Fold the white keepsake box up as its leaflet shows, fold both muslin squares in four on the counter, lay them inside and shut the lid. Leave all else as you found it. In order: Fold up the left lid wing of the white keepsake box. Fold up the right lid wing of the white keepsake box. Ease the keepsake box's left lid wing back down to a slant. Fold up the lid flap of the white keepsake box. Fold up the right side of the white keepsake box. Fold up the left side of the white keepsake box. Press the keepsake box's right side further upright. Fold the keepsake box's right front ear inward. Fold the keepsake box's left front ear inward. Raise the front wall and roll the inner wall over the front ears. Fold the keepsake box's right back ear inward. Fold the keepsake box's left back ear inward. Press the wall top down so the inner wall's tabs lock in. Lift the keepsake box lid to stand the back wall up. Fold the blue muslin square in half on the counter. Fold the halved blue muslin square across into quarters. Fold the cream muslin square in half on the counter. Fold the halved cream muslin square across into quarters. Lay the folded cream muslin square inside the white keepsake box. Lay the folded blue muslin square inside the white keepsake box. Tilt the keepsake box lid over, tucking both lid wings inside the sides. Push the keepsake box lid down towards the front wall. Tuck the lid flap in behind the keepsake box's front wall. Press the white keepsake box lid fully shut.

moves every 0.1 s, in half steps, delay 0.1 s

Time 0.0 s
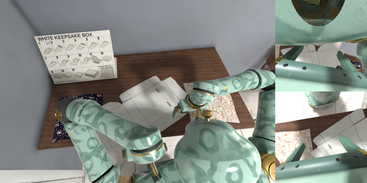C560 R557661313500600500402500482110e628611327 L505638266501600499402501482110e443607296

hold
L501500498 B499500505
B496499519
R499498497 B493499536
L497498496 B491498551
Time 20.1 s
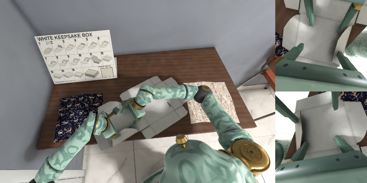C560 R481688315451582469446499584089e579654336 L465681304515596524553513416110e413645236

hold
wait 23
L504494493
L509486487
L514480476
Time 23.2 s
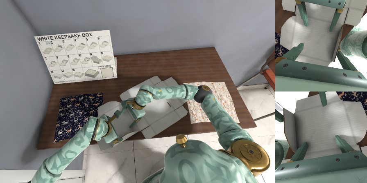C560 R481688315451582469446499584089e579654336 L469675298517596522554510416110e412643235

L500476504491502487500
L491482522493502492500
L483486534
L480490541
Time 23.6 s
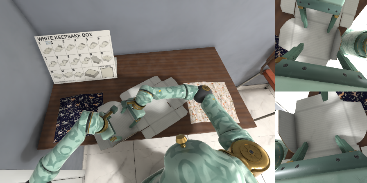C560 R481688315451582469446499584089e579654336 L468670300525595516552501415110e412642236

L480496541e511498523
L480500541497498501500
L481504542496498503500
L481504542496500503500
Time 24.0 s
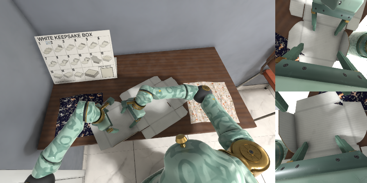C560 R481688315451582469446499584089e579654337 L464670309525596515553499415110e414640241

L481506542496500503500
L481506542496500503500
L481506542496500503500
L481504542496500503500
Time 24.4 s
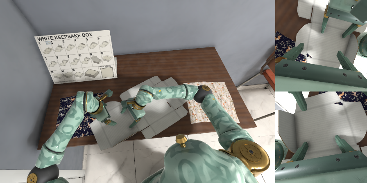C560 R481688315451582469446499584089e579654337 L460671318523597511552497415110e417638247

L482508540496500503500
L486514538496500504500
L489522535494500508500
L493528532492500512500
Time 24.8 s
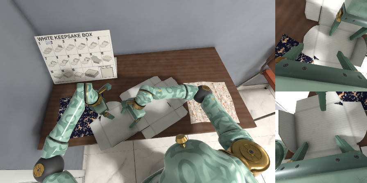C560 R481688315451582469446499584089e579654337 L457674326521597508552495415110e422636254

L495534529493500514500
L496538522494500513500
L498540517496500509500
L500534509497500505500
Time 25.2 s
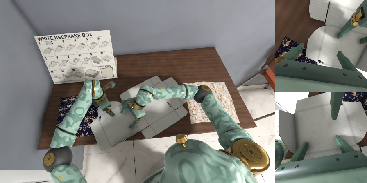C560 R481688315451582469446499584089e579654337 L456681331513599502553495415110e428635261

L501524503
L500512500
hold
hold
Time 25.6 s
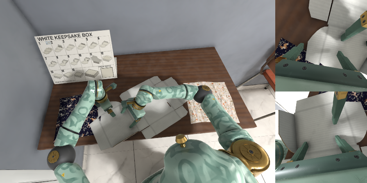C560 R481688315451582469446499584089e579654337 L456685332511599501553495415110e429637262

hold
L501504498
L500506500
L500506500
L500506500
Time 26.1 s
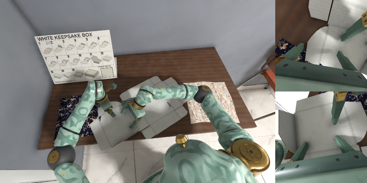C560 R481688315451582469446499584089e579654337 L456686332511599501553495415110e429637262

L500508500
L500506500
L500506500
L498506499
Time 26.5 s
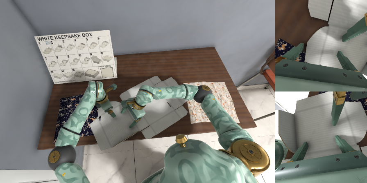C560 R481688315451582469446499584089e579654337 L456688332511599501553495415110e429638262

L498508499
L500506500
L500506500
L500506500
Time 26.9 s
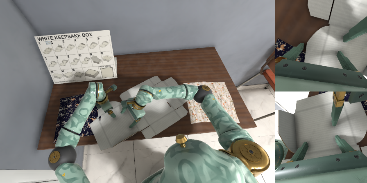C560 R481688315451582469446499584089e579654337 L455689332511599501553495415110e429639262

hold
L500500500
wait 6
L501500498
L502500496
L503500495
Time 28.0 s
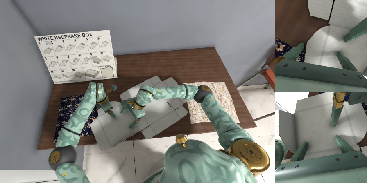C560 R481688315451582469446499584089e579654337 L455690332511599501553495415110e429639262

L503500495
L503500495
hold
L504500497
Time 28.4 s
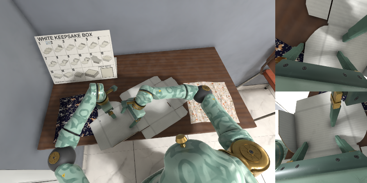C560 R481688315451582469446499584089e579654337 L456690331511599501553495415110e429640261

L504500496
L503500495
L503500495
L503500495
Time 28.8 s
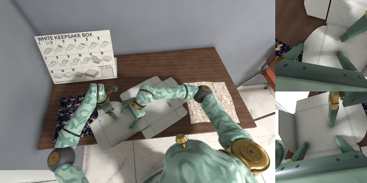C560 R481688315451582469446499584089e579654337 L457690331511599501553495415110e428640261

L500500500500500500500
hold
hold
hold
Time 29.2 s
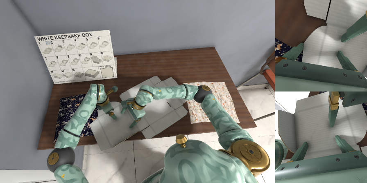C560 R481688315451582469446500584089e579654337 L457690330511599502553496415110e428640261

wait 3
L501500498498500499500
hold
L502500496
hold
L502498496
L501496498
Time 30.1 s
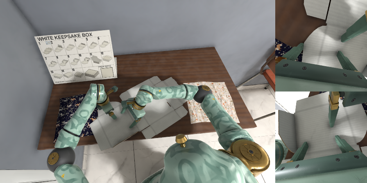C560 R481688315451582469446500584089e579654337 L457690330511599501553495415110e428640261

L502494496
L502494496
L502492496
L502490496
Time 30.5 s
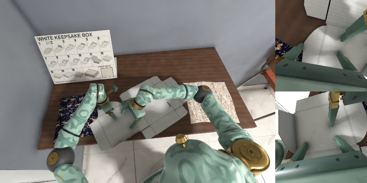C560 R481688315451582469446500584089e579654337 L457689330511599501553495415110e428639261

L502488496
L504488497
L504486496
L504484496
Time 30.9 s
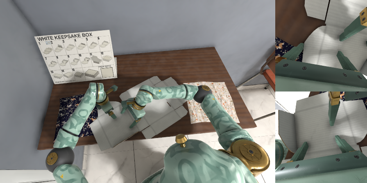C560 R481688315451582469446500584089e579654337 L457687330511599501553495415110e428638261

L501486498
L502488496
L503488495
L504488493
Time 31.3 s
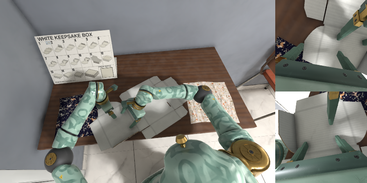C560 R481688315451582469446500584089e579654336 L457684329511599501553495415110e428636261

hold
hold
hold
hold
R501516498
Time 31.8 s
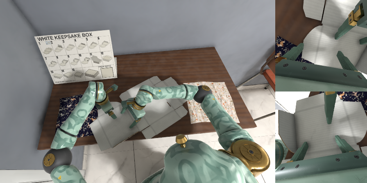C560 R481688315451582469446500584089e579654337 L458683328511599501553495415110e427636260

R501520498
hold
L500500500
R501522498
hold
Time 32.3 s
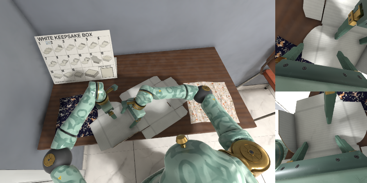C560 R481688315451581469446499584089e579654336 L458683328511599501553495415110e427636260

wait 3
L498504504
L496506507
L493512510
L492514512
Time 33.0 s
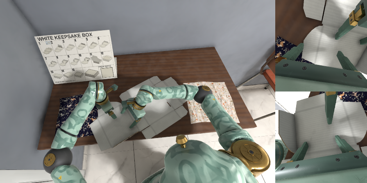C560 R481688315451581469446499584089e579654336 L458683329511599501553495415110e427636260

L492516512
L493516510
L495518506
L498518504
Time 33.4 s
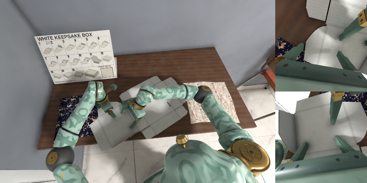C560 R481688315451581469446499584089e579654336 L456686331511599501553495415110e429637262

L503516499
L504510497
hold
hold
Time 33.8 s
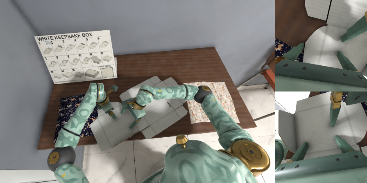C560 R481688315451581469446499584089e579654336 L457689331511599501553495415110e429639261

hold
L499502497
L502502496
L502500496
L502500496
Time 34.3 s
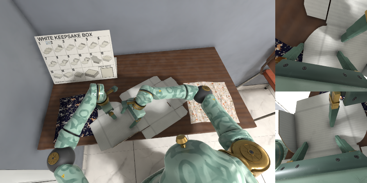C560 R481688315451581469446499584089e579654336 L457690330511599501553495415110e428639261

L503500495
hold
hold
hold
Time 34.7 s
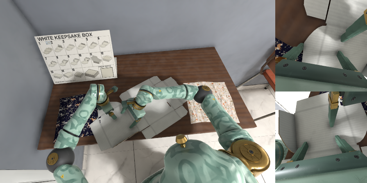C560 R481688315451581469446499584089e579654336 L457689330511599502553496415110e428639261

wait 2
L504502496
hold
L504500496
L504498496
L505494494
L505490494
L505488494
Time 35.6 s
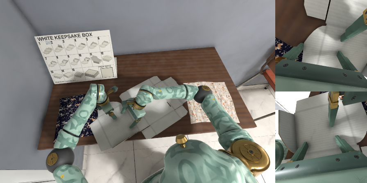C560 R481688315451581469446499584089e579654336 L457689330510599502553496415110e428639260

L505486494
L505484494
L506484492
L506484492
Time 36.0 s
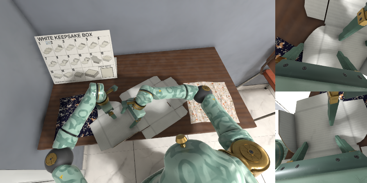C560 R481688315451581469445499584089e579654336 L457686330511599502553496415110e427637260

L506484492
L505488494
hold
hold
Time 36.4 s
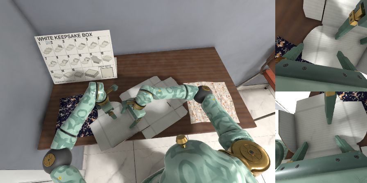C560 R481688315451581469445499584089e579654336 L458683328511599501553495415110e427636260

hold
L498502504
L496506507
L492510512
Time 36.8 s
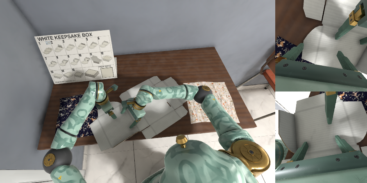C560 R481688315451581469445499584089e579654336 L458683329511599501553495415110e427635260

L491514513
L491516513
L492516512
L496518507
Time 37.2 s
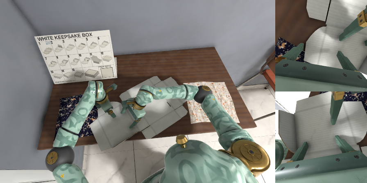C560 R481688315451581469445499584089e579654336 L456686331511599501553495415110e429636262

L499520502
L500518500
L501514498
L500508500
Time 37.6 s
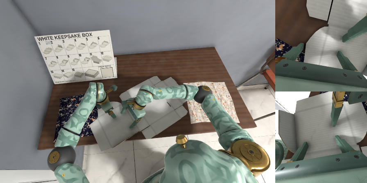C560 R481688315451581469445499584089e579654336 L456689331511599501553495415110e429638262

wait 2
L500502500
L502502496
L503502495
L503502495
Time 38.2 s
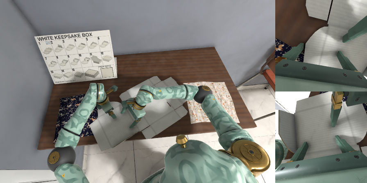C560 R481688315451581469445499584089e579654336 L456690331511599501553495415110e429639261

L502502496
hold
L501502498
L502502496
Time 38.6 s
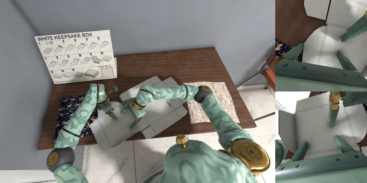C560 R481688315451581469445499584089e579654336 L457690330511599501553495415110e428639261

hold
hold
L502502496
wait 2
L502500496
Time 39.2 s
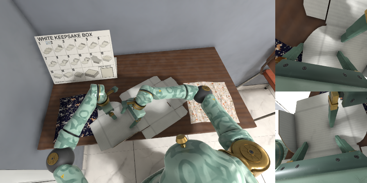C560 R481688315451581469445499584089e579654336 L457690330511599502553496415110e428639261

L502496496
hold
hold
hold
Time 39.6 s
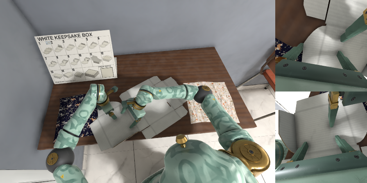C560 R481688315451581468445499584089e579654336 L457689330511599502553496415110e428639261

L502498496
L502496496
L502496496
hold
hold
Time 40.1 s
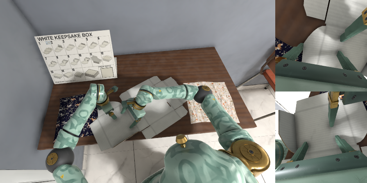C560 R481688315451581468445499584089e579654336 L457689330511599502553496415110e428638261

L502498496
L502494496
hold
L502498496
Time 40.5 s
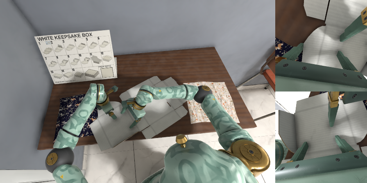C560 R481688315451581468445499584089e579654336 L457688330511599502553496415110e428638260

hold
hold
L503496495
L504490493
L505488494
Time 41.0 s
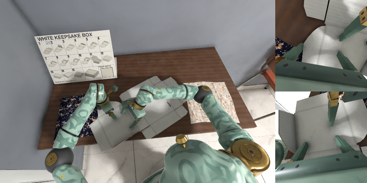C560 R481688315451581468445499584089e579654336 L457687330511599502553496415110e428638260

L506488492
L506488492
L507488490
L508488488
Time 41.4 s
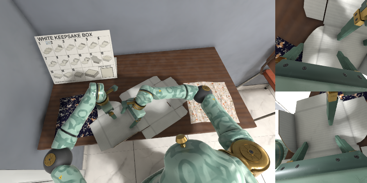C560 R481688315451581468445499584089e579654336 L457685329511599502553496415110e427636260

L508488488
hold
hold
hold
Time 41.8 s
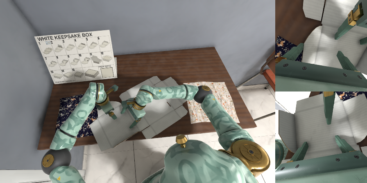C560 R481688315451581468445499584089e579654336 L458683328510599502553496415110e426635259

L504498493
L503494490500502496500
L504490487501500494500
L506490483502500492500
L510492480503500490500
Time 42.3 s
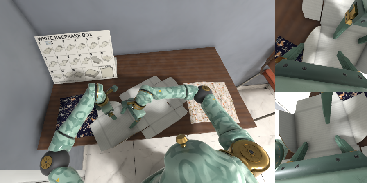C560 R481688315451581468445499584089e579654336 L459681327512599504552497415110e425635258

L512496477501498489500
L513498478501498489500
L513500478504500488500
L513500478504500488500
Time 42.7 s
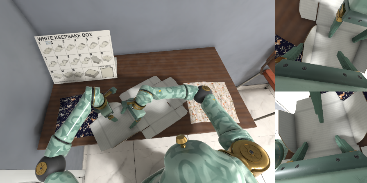C560 R481688315451581468445499584089e579654336 L460680323519598507553496415110e422637254

L512500479503500490500
R500522500 L512500479503500490500
L512500481503500490500
L510502485503500490500
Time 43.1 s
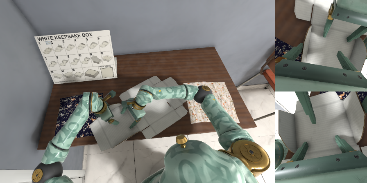C560 R481688315451581468445499584089e579654336 L463679319525596511553496415110e419641249

L508502488
L506502492500500496500
L502502496
hold
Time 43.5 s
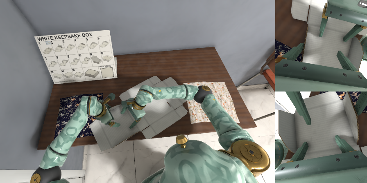C560 R481688315451581468445499584089e579654336 L465679317529595513553496415110e417643246

hold
L496500504497498501500
L490500511
L484500519497498501500
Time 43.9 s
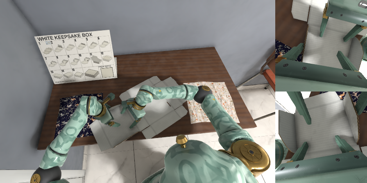C560 R481688315451581468445499584089e579654336 L464679317529595513553495415110e417643246

L479498525497498501500
L479498530
L481498529
L486488520
